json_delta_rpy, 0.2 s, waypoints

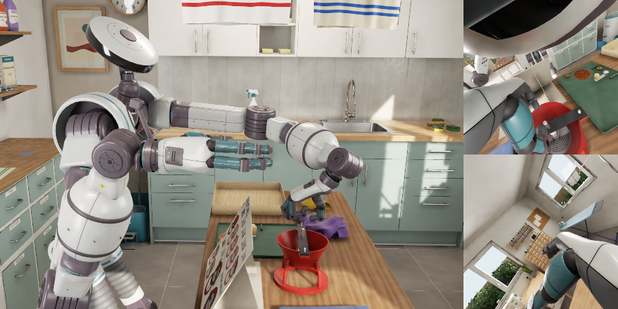R 548 -599 1393, 79 61 -6, 61 -79 3, 119, tips 21 -14 152, 30 130 154, 6 130 155. L 693 -73 1017, 1 13 -99, 100 6 1, 24, tips 24 -27 133, 25 -88 135, 9 -55 88. Base. Camera 640 -1474 1612, -13 96 -26, 99 13 1

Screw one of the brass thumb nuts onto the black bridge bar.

{"right": {"position": {"x": 0.5, "y": -0.2, "z": 0.1}}, "left": {"position": {"x": 0.6, "y": -0.2, "z": 2.0}, "rotation": {"roll": 0.0, "pitch": 0.2, "yaw": 0.0}, "thumb": {"thumb_x": 0.1, "thumb_y": 0.2, "thumb_z": 0.0}, "index": {"index_x": 0.0, "index_y": 0.3, "index_z": 0.4}, "middle": {"middle_x": 0.0, "middle_y": 0.8, "middle_z": 4.7}}, "base": {"forward": 0.1, "left": -0.1, "turn_left": 0.0}}
